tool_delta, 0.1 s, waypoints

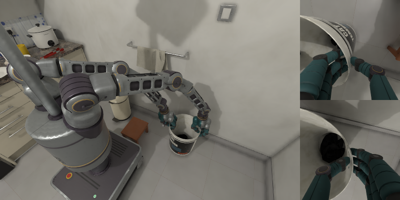R 436 1145 750, 12 99 6, 95 -10 -31, 0, tips 0 -12 231, 37 7 234, 0 13 234, -37 6 233. L 160 1148 837, 26 96 7, -92 23 31, 0, tips 0 14 231, 37 -17 233, 0 -11 234, -37 -17 234. Camera 1507, -2 69 72, 100 4 0

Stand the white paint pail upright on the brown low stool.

R503504466500500498501t500524488i500488495m500488495r500488495 L495492467499501500500t500477489i500512495m500513494r500514495
